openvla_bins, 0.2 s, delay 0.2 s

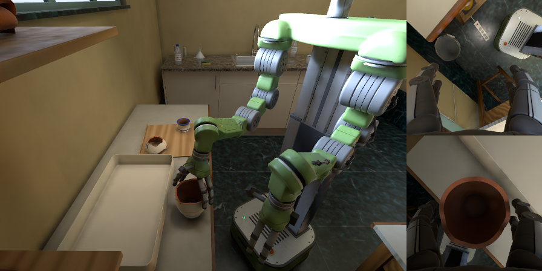R -42 214 745, -20 91 35, -75 -37 55, 126, tips 18 -77 145, 18 77 145, -18 77 145, -18 -77 145. L 188 282 567, 0 82 57, 67 -43 61, 126, tips 18 74 147, 18 -74 147, -18 -74 147, -18 74 147. Base. Camera 701, -1 -82 -57

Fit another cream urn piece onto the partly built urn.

123 93 132 131 136 129 255 128 131 129 128 127 129 128 126 129 128 130 129 128 128 128 128 128 128 255 128 128 128 128 128 128 128 128 128 128 128 128 128 128 128
